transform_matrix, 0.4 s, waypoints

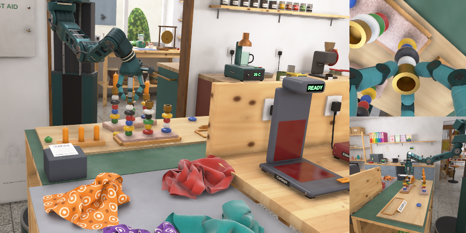R 480 422 200, 0 0 -100, 62 -78 0, 29, tips 0 -23 153, 17 10 153, -22 12 153. Base. Camera 1950 677 525, -97 -5 -26, -7 100 6
matrix: 0.784 0.620 0.000 0.480 0.620 -0.784 0.003 0.422 0.002 -0.002 -1.000 0.200; gripper: 0.029; thumb: 0.000 -0.023 0.153; index: 0.017 0.010 0.153; middle: -0.022 0.012 0.153
base: 0.000 0.000 0.000

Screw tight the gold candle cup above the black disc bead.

matrix: 0.988 -0.156 -0.001 0.481 -0.156 -0.988 -0.001 0.421 -0.001 0.001 -1.000 0.200; gripper: 0.013; thumb: 0.000 -0.011 0.148; index: 0.004 0.003 0.145; middle: -0.007 0.004 0.146
